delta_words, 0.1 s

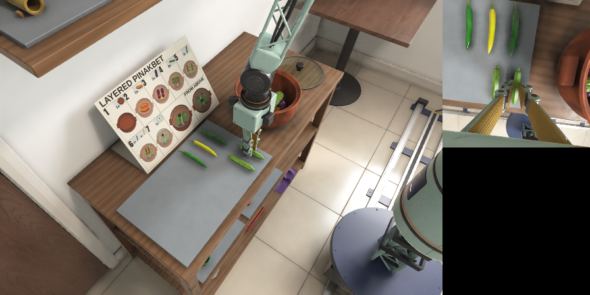R 98 886 640, 0 100 0, 60 0 80, 16. Camera 1703, 0 81 59, 100 1 0

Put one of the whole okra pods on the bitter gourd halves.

R right 2 up 34 away 4 tipaway 0 close 8
